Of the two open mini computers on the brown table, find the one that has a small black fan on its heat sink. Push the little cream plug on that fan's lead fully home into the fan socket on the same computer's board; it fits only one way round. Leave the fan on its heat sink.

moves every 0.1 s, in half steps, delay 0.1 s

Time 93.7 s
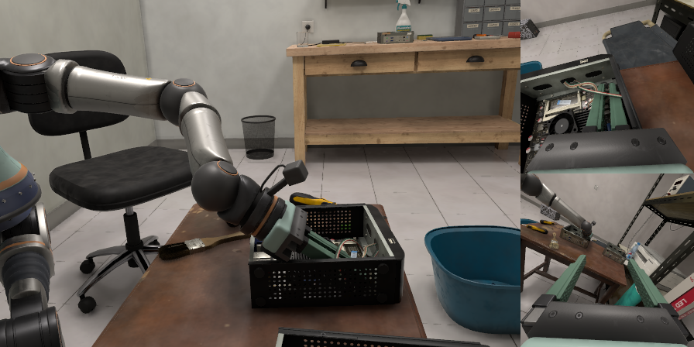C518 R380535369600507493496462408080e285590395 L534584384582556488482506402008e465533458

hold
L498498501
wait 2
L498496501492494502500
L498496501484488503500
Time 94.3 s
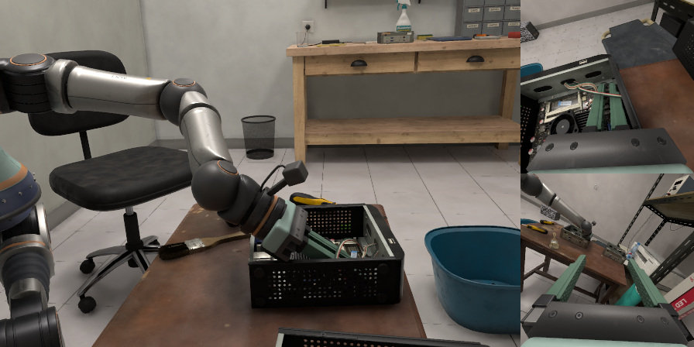C518 R380535368600507493496462408080e285590395 L534584384582556488481507402008e465533458

L498496501486490502500
L500496500494498502500
L500496500507506502500
L499496498516512499500
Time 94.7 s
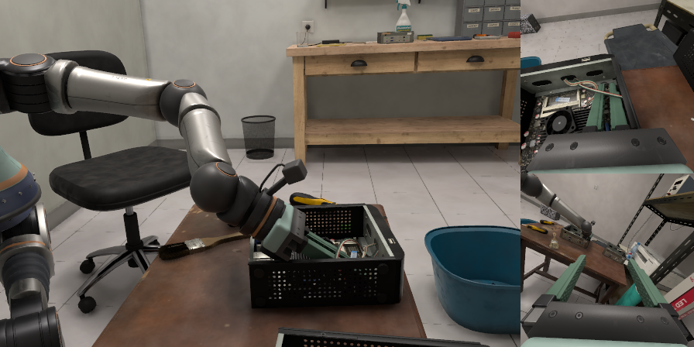C518 R380535368600507493496462408080e285590395 L534584384582555489486500401008e465533458

L498496499514508498500
L498496501504502499500
L498496501492494502500
L499496502484488503500
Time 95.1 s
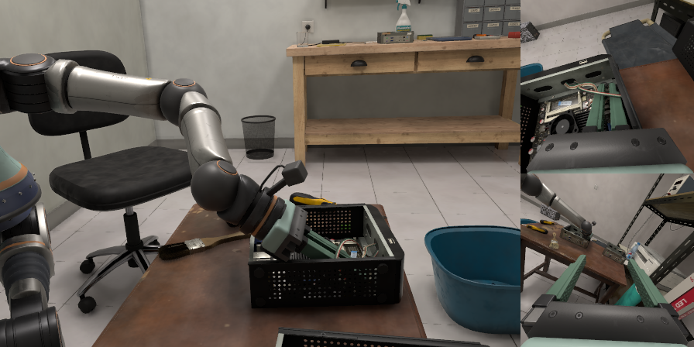C518 R380535368600507493497462408080e285590395 L534583384582556488481507402008e465533458

L498496501487490504500
L500496500495498504500
L500496500506506500500
L500496500516512499500
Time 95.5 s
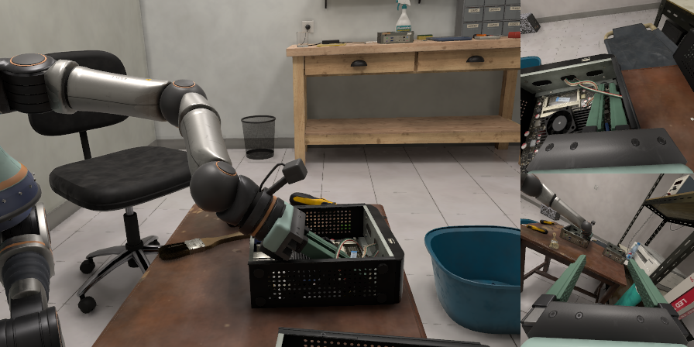C518 R380535368600507493497462408080e285590395 L534584384582556489486500401008e465533458

hold
L498496501
L498496501492494500500
L498496501484488503500
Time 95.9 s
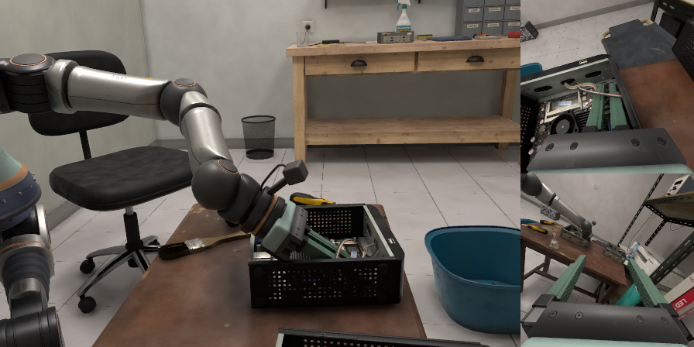C518 R380535368600507493496462408080e285590395 L534583384582556488481507402008e465533458

L498496501488490503500
hold
L498496501506506500500
L498496501518512497500
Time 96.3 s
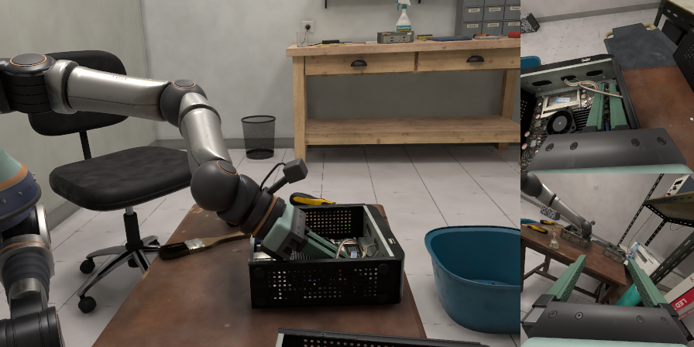C518 R380535368600507493497462408080e285590395 L534583384582556488486499401008e465533458

Le501492496
hold
L498498501496494499500
L499498502485488500500
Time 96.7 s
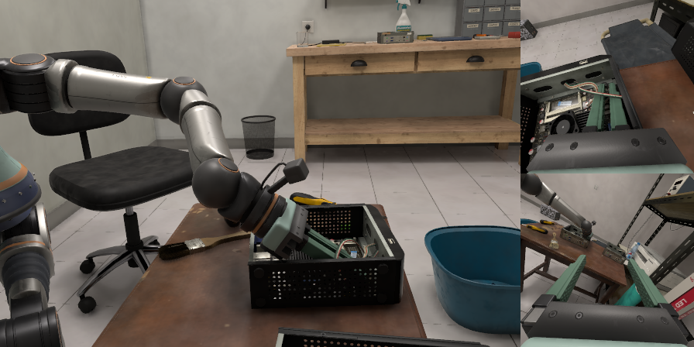C518 R380535368600507493496462408080e285590395 L534583384581557487481506402007e465532458

L499496502488490501500
L498496501498496501500
L498496501510504499500
L498496501518508497500
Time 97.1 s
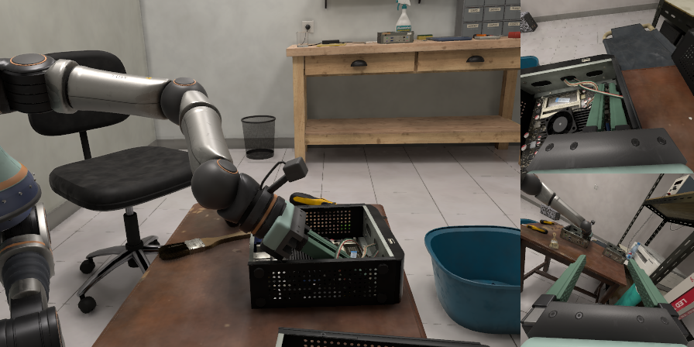C518 R380535368600507493497462408080e285590395 L534583384582556487485499401007e465532458

L498496501516506497500
hold
L498498501
hold
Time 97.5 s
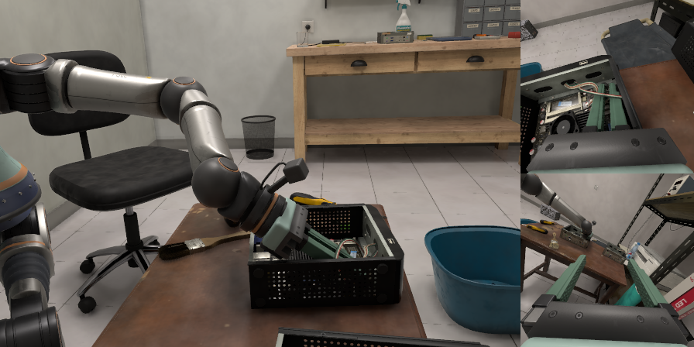C518 R380535368600507493496462408080e285590395 L534583384581557487480506402007e465532458

hold
L498498501499498498508
L496500501498498499500
L496500501498498499500
L494498502
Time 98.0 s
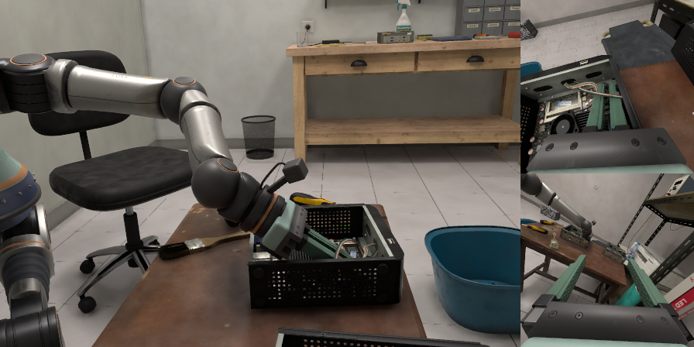C518 R380535369600507493496462408080e285590395 L534583384582556487481505402007e465532458

L494498502500500500500
L494498502498500499500
hold
hold
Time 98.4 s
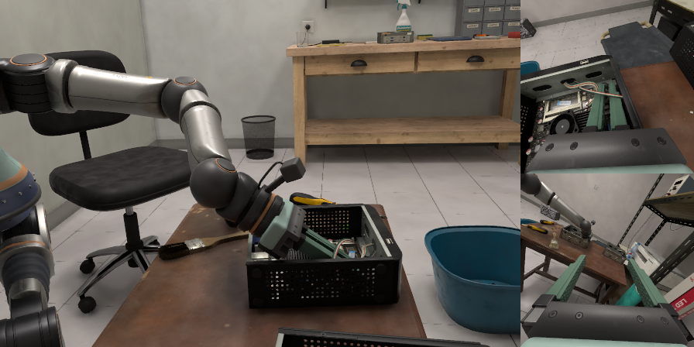C518 R380535368600507493497462408080e285590395 L533583384582556486481503402007e466532459

L498498501
hold
L498498501502498499509
L498498501498494499500
L498496501493490496500
L498496501495492497500
hold
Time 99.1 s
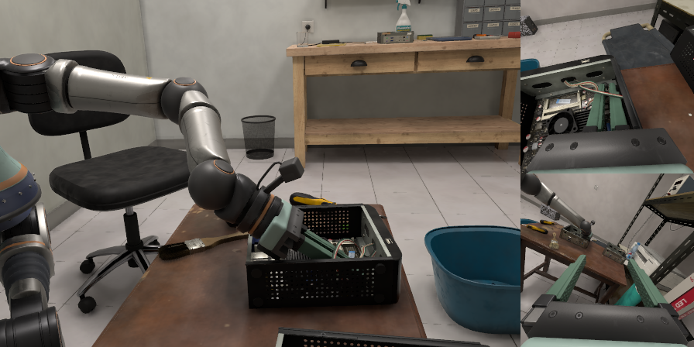C518 R380535368600507493496462408080e285590395 L533583384583555487485500401007e465533459

L498496501510504497500
L498496499518510497500
hold
L498498501
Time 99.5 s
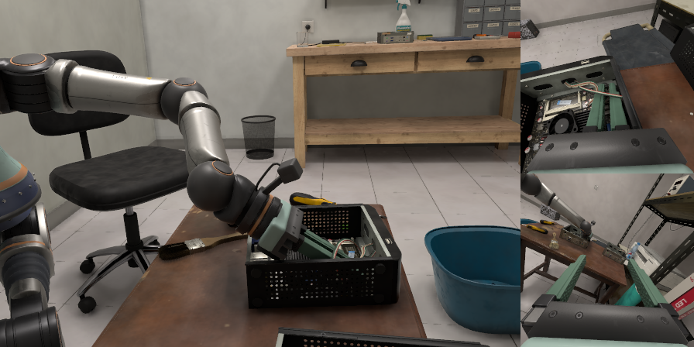C518 R380535369600507493496462408080e285590395 L533583384583554487482504402007e465532459

L499498502496494499500
L499498502488488501500
L499498502490490501509
L500496500498498499500
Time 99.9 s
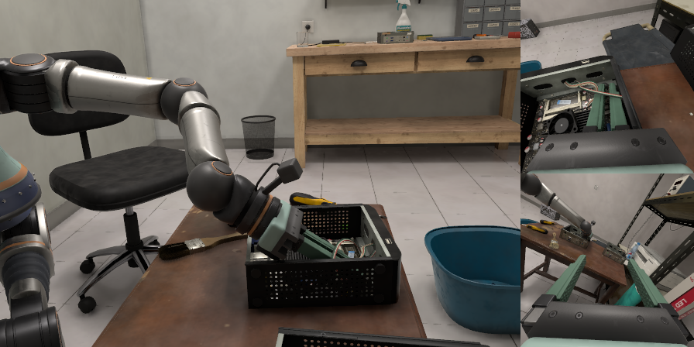C518 R380535368600507493496462408080e285590395 L533583384583555488485501401007e465533458

L500496500510504497500
L500496500518510497500
hold
L499498502506502498497
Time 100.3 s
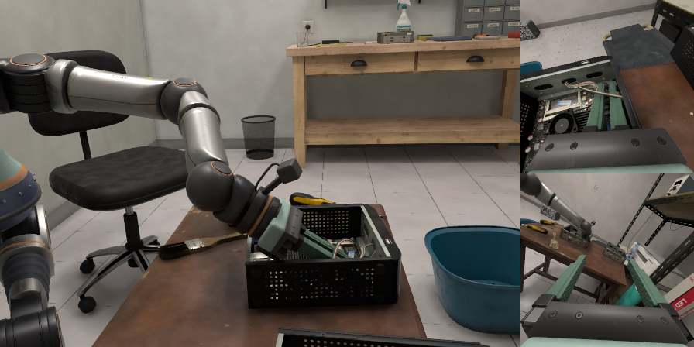C518 R380535368600507493496462408080e285590395 L533583384583554487482505402006e465533459

hold
L498500501502498499505
hold
L499498498
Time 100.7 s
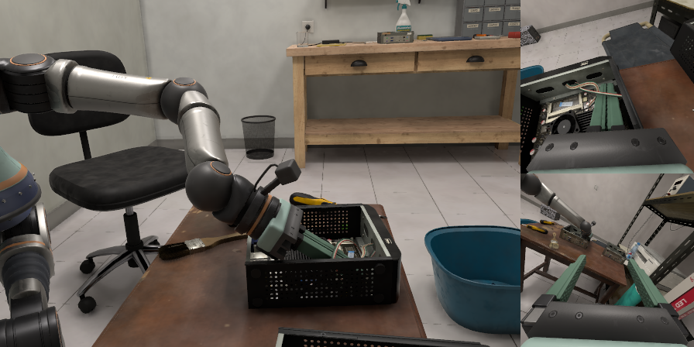C518 R379535369600507493496462408080e285590395 L533583385583554488481508402003e465533459

hold
L500500500500500500500
L498500499500502500500
L496498499498504501500
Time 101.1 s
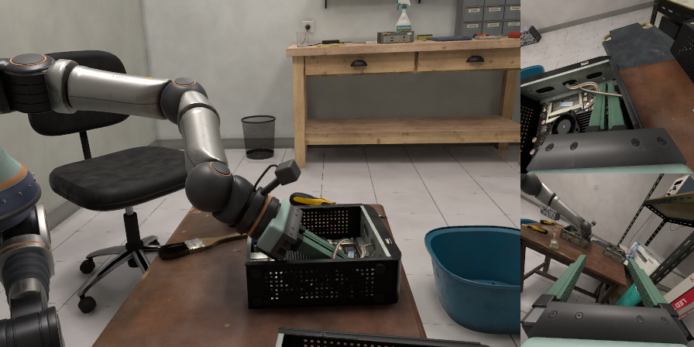C518 R379535369600507493496462408080e285590395 L533583384583554488481507402003e465533458

L491496498498506501500
L487496500498508501500
L490498501
hold
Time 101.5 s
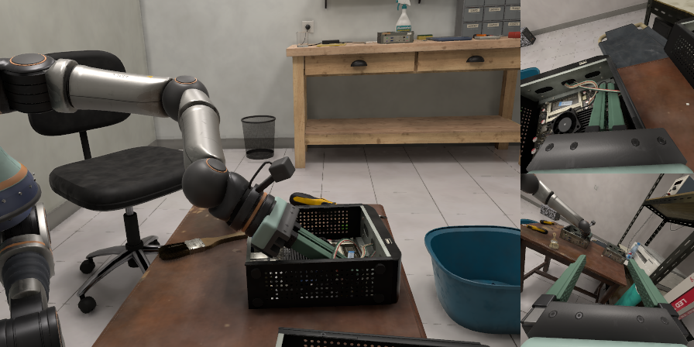C518 R379535369600507493496462408080e285590395 L531582384583553483476506403003e466532461

L500500500
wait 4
L501498498
hold
hold
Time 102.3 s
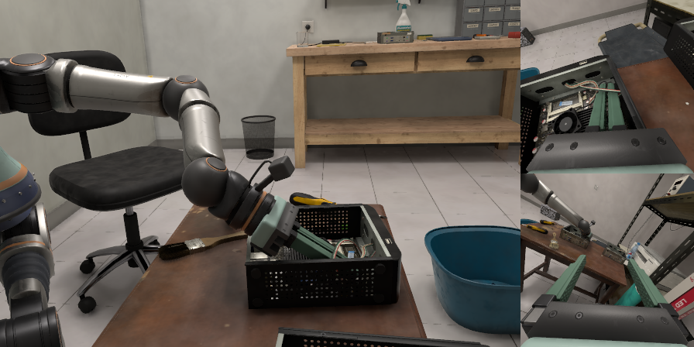C518 R379535369600507493496462408080e285590395 L531582384583554483476506403003e466532462

L490494503492496502500
L481488506489494505500
L487488504493496504500
L496496501
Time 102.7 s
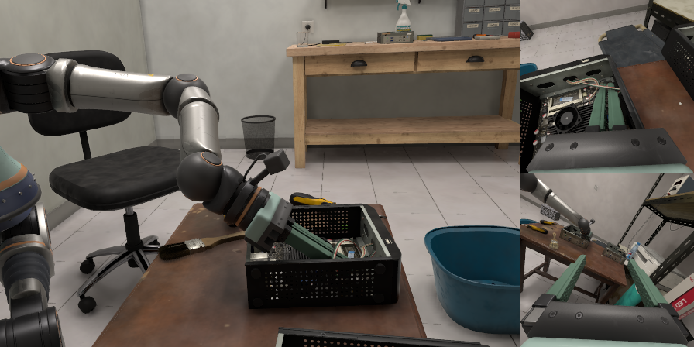C518 R379535369600507493496462408080e285590395 L528580384582555482478501402003e466531463

hold
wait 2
L483494507499494502500
L466486512500488506500
L462478513501484512500
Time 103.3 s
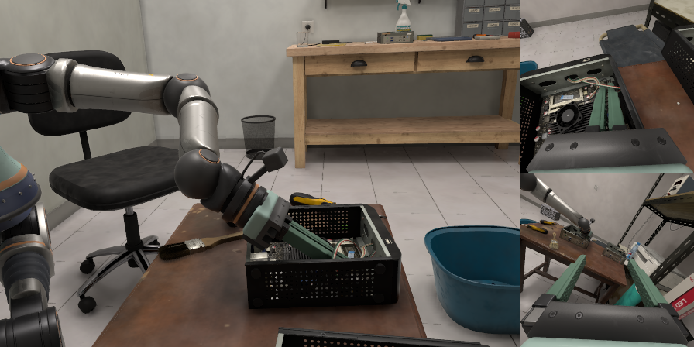C518 R380535369600507493496462408080e285590395 L527579385582555484480500402003e466531464

L464474513503484518500
L478468511501486518500
L495464510501486518500
L514470506502486514500
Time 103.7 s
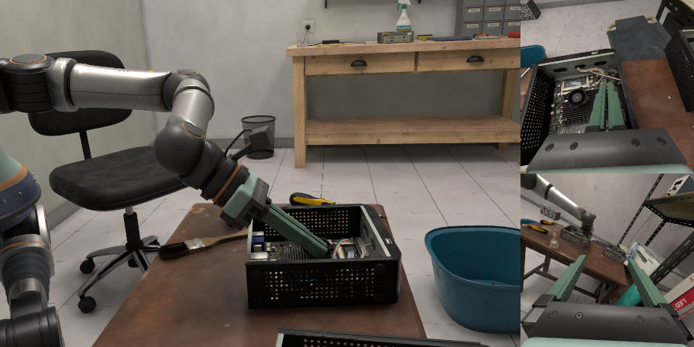C518 R379535369600507493496462408080e285590395 L520574388576564493491499400003e466529463

L528480502501486510500
L538494501
L538502501
L521514502500500500500
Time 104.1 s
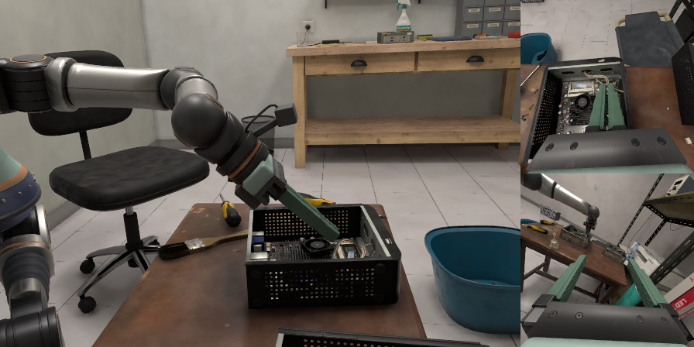C518 R379535369600507493496462408080e285590395 L525569389571571500500499400003e466527458

L503522503
L492524509
L485524513
L485526513
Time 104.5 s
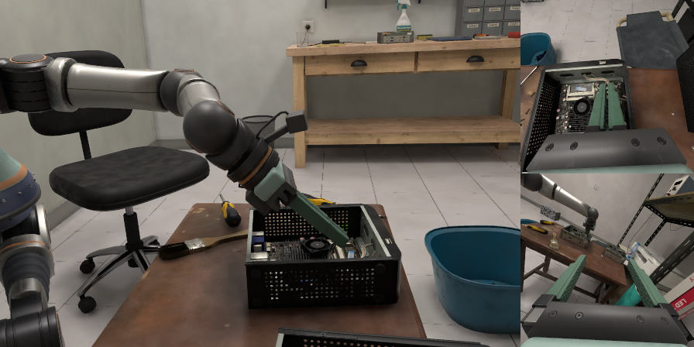C518 R379535369600507493496462408080e285590395 L527572390571570500500499400003e466528459

L486524508
L494512508
L503502503
L523502501
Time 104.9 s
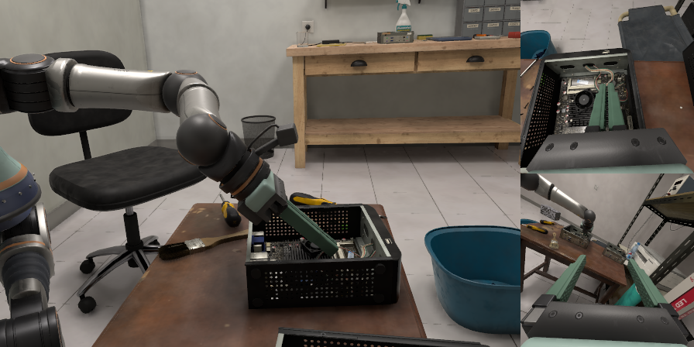C518 R379535369600507493496462408080e285590395 L524576392571571500500500400003e466529461

L538504501
L540508503
L535508500
L526506496
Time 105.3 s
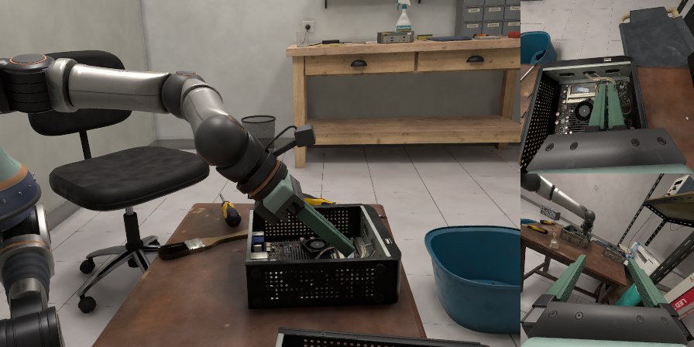C518 R379535369600507493496462408080e285590395 L531577392571571500500499400003e466530460

L517502495
L515500495
L515500495
hold
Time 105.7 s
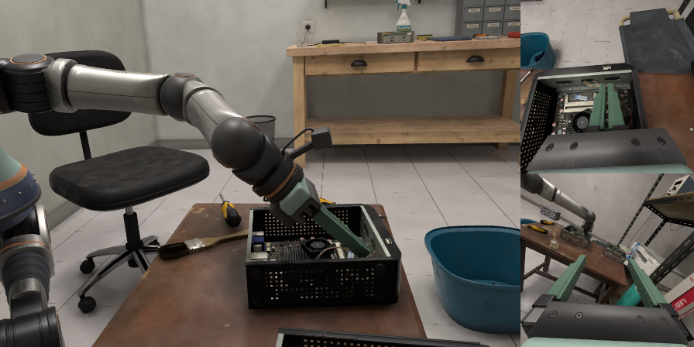C518 R379535369600507493496462408080e285590395 L535578392571571500500499400003e466530457

hold
hold
L492492502
L481480506500502500500
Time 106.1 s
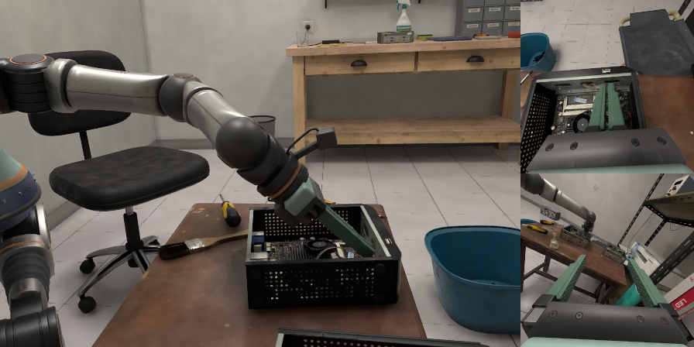C518 R379535369600507493496462408080e285590395 L536578391571571500500499400003e465530457

L467462510502510506500
L455448511501518512540
L446436516501520512540
L441432520501520510540
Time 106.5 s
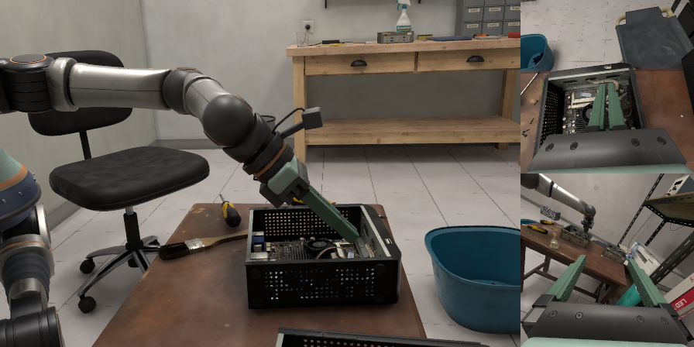C518 R379535369600507493496462408080e285590395 L530570393568573495493500400008e466527464

L449442517500514506540
L461454516501504504540
L478474509501500502540
L492492502500500500536
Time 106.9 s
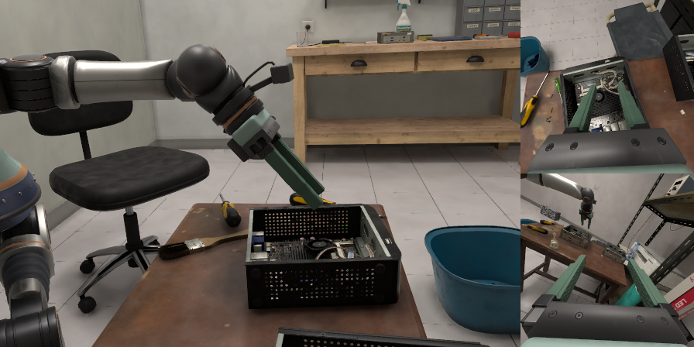C518 R379535369600507493496462408080e285590395 L519557397563576488483499402044e466523473

hold
L500500500
hold
hold
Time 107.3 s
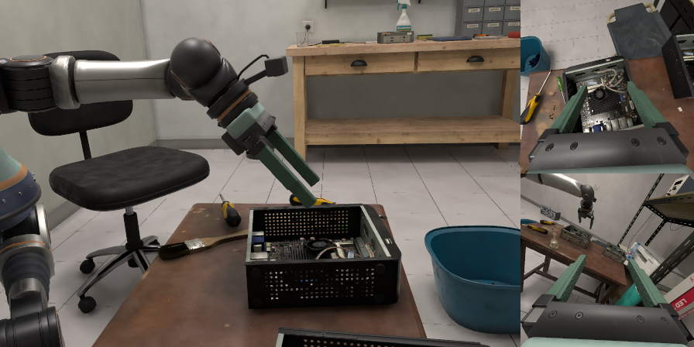C518 R379535369600507493496462408080e285590395 L518556397564576488483499402080e466523473

hold
hold
hold
hold
